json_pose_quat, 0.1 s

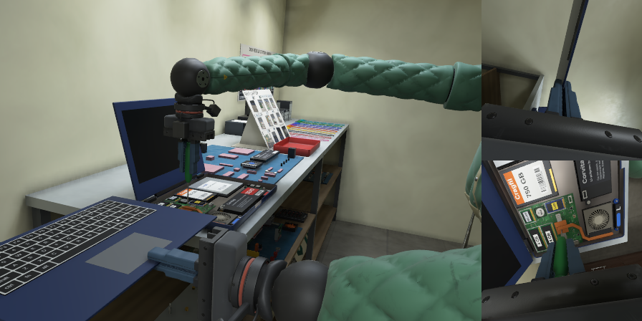R 809 265 118, 0 0 -100, -100 5 0, 17. L 654 613 88, 100 0 0, 0 0 100, 3. Base. Camera 392 999 343, 35 -91 -23, -93 -37 6
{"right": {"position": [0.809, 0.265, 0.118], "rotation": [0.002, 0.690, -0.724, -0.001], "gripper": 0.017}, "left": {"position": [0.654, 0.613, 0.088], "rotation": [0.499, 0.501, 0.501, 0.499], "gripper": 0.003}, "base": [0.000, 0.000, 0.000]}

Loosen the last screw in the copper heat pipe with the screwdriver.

{"right": {"position": [0.808, 0.272, 0.118], "rotation": [0.002, 0.490, -0.872, -0.001], "gripper": 0.000}, "left": {"position": [0.654, 0.613, 0.089], "rotation": [0.502, 0.498, 0.499, 0.501], "gripper": 0.000}}
